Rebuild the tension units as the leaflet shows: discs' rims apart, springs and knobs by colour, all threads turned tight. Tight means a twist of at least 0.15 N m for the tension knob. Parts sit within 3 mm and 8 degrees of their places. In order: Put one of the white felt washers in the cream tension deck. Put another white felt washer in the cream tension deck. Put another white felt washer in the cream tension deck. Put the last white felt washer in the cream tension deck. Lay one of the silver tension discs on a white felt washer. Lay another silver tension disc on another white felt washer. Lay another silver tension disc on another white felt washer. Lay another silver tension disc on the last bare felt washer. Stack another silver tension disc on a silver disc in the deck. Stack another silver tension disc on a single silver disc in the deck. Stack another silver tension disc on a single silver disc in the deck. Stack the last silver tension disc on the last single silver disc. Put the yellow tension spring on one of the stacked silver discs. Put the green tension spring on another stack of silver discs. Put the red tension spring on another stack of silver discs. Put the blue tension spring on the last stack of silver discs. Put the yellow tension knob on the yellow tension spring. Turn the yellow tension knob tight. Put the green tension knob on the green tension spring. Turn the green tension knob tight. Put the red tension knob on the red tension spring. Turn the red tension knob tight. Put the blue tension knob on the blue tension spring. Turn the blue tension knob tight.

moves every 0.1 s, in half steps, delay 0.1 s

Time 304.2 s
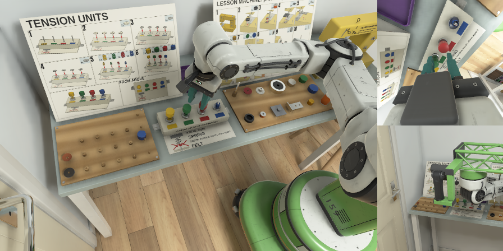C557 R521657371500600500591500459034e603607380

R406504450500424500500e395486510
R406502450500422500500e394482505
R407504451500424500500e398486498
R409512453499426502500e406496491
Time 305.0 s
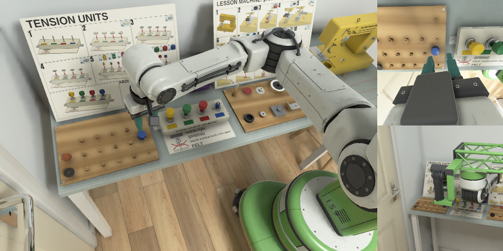C557 R485665352500600500584500555034e566607378

R495530497
R500514500
hold
hold
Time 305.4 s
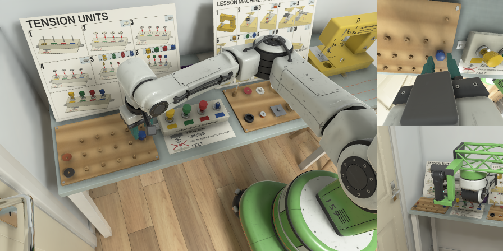C557 R484671351501600500582499558034e565609377

hold
hold
R502514501
R502526501
R502530501
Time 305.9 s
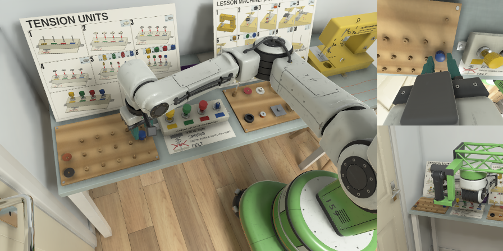C557 R484674351501600500582500558034e566611377

R500524500
R500514500
hold
hold
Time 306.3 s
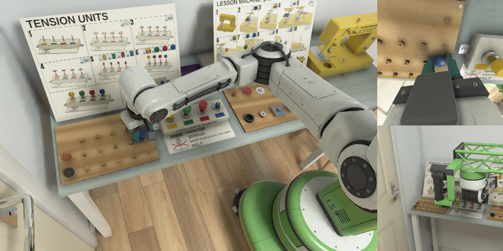C557 R484677351501600500582500558034e566613376

R500498500500498500493
hold
hold
R500500500
hold
